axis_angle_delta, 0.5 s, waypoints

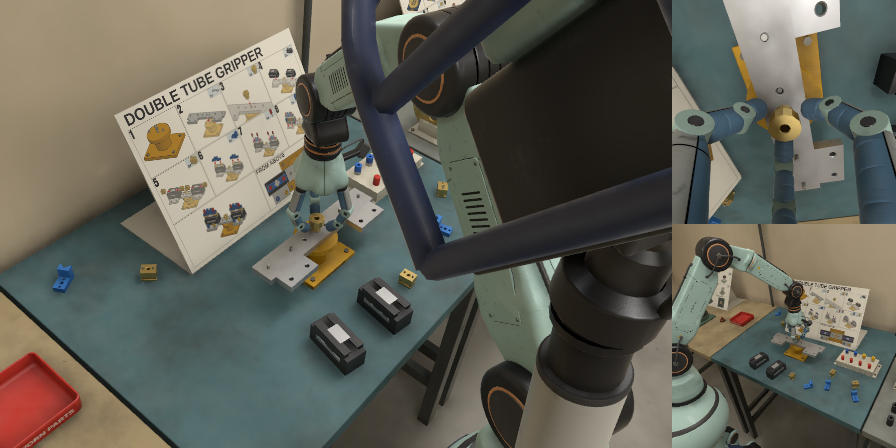R 451 -207 99, -1 0 -100, -72 70 1, 33, tips 0 -25 147, 22 13 147, -21 12 147. Base. Camera -33 484 889, 39 -61 -69, -79 -60 8

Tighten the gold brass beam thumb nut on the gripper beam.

position: 0.0 0.0 0.0; rotation: -0.61 0.62 -0.49 0.1; gripper: 0.8; thumb: 0.0 1.3 -0.2; index: -1.5 -0.9 -0.5; middle: 1.3 -0.8 -0.4
base: 0.0 0.0 0.0
